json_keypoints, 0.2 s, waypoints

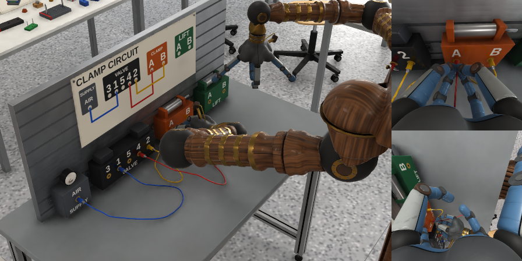R 672 -300 214, 0 0 -100, -65 76 0, 24, tips 0 -22 163, 146 0 158, 0 22 163, -146 0 157. L 819 -37 68, 90 -3 -43, 28 -72 64, 0, tips 0 8 178, 7 -2 178, 0 -12 179, -13 1 179. Base. Camera -217 1160 1286, 50 -62 -61, -78 -63 0
{"right": {"points": [672.0, -299.6, 333.7, 686.4, -316.3, 213.7, 657.8, -282.8, 213.7], "thumb": [0.0, -21.9, 162.8], "index": [145.8, 0.4, 157.6], "middle": [-0.2, 21.8, 162.8], "ring": [-146.0, 0.4, 157.4]}, "left": {"points": [710.0, -33.7, 118.9, 821.3, -44.4, 74.3, 815.8, -30.1, 61.6], "thumb": [0.0, 7.7, 177.6], "index": [7.4, -1.9, 178.4], "middle": [0.4, -11.7, 179.0], "ring": [-13.2, 1.1, 178.5]}, "base": [0.0, 0.0, 0.000]}

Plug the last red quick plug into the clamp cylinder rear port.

{"right": {"points": [672.7, -299.9, 333.2, 687.2, -316.7, 213.2, 658.4, -282.9, 213.2], "index": [145.5, 0.4, 157.9], "middle": [-0.3, 22.3, 162.8], "ring": [-146.1, 0.4, 157.3]}, "left": {"points": [709.3, -33.3, 118.1, 820.9, -44.0, 74.2, 815.2, -29.2, 61.0], "thumb": [0.0, -1.8, 172.1], "index": [-9.1, 0.1, 167.9], "middle": [0.4, 6.9, 168.0], "ring": [4.3, 0.2, 168.5]}, "base": [0.3, 0.0, 0.000]}
